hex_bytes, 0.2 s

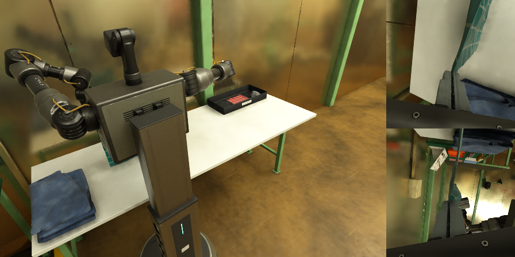R -305 605 1263, -87 19 -46, 50 35 -79, 2. L -592 603 1080, -19 94 30, 49 35 -79, 2. Base. Camera 964, -4 54 84, 100 7 0

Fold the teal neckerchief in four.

89C7C98278097F77DBFFF7FF7CB8A58298037FBFFF800800800
